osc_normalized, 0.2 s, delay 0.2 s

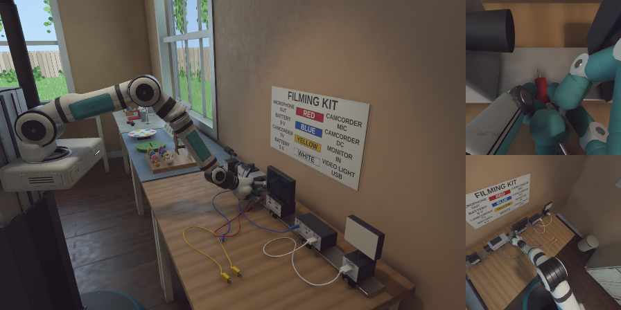R 816 158 40, 77 29 -57, -22 -71 -66, 24, tips 0 23 110, 26 -8 108, 5 11 149, 16 -19 81, -14 -3 149. Base. Camera 625 -966 649, 6 94 -34, 100 -7 -2

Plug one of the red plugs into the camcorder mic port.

[0.008, 0.002, -0.003, 0.014, -0.029, -0.070, 0.74, 0.000, 0.000, 0.000, 0.000, 0.000, 0.000, 0.000, 0.000, 0.000, 0.000, 0.000, 0.000, 0.000, 0.000, 0.000, 0.000, 0.000, 0.000]
